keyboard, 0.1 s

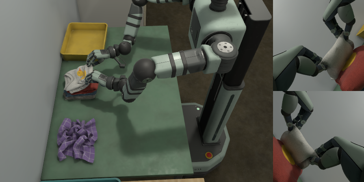R -249 1009 969, -75 62 -22, -55 -77 -31, 3, tips 15 26 104, 18 42 106, 2 41 107, -10 39 102. L -243 1011 866, -76 63 18, 58 77 -27, 2, tips 15 -30 105, 19 -46 107, 4 -42 107, -10 -38 102. Base. Camera 1920, -1 79 62, 100 1 0

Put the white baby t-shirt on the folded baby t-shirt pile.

R> d2 f6 x3 L> d3 f6 x2
